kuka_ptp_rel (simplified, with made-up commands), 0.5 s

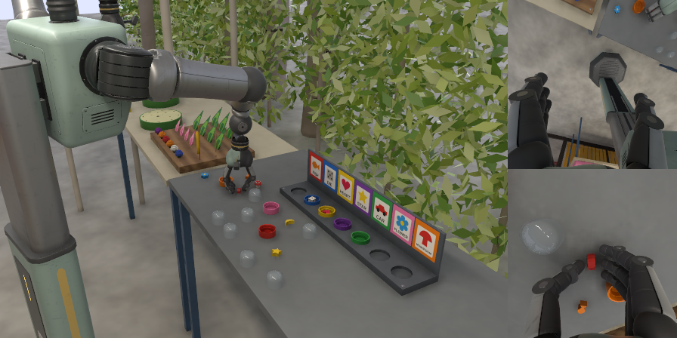R joints 77 7 -109 64 -66 0 13, 544 -30 23, -5 3 -100, -72 69 6, 23, tips 0 -21 145, 23 19 147, 0 20 146, -23 20 146. L joints 164 58 -119 144 -83 51 -101, 300 262 460, -1 -1 -100, 1 -100 1, 126, tips 0 76 145, 23 -74 147, 0 -74 147, -23 -74 147. Torso joints 847. Base. Camera -397 -1148 780, 61 67 -43, 73 -68 -2

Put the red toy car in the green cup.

R: PTP_REL {A1 0.12, A2 -0.32, A3 -1.00, A4 -0.24, A5 0.79, A6 0.57, A7 0.29}
R: GRIP(7.9)
R: SET_thumb({thumb_x 0.0, thumb_y 6.2, thumb_z -0.1})
R: SET_index({index_x 0.0, index_y -9.2, index_z 0.2})
R: SET_middle({middle_x 0.0, middle_y -8.4, middle_z 0.3})
R: SET_ring({ring_x 0.0, ring_y -7.9, ring_z 0.0})
L: PTP_REL {A1 -0.08, A2 0.02, A3 -0.04, A4 0.03, A5 0.05, A6 -0.10, A7 0.04}
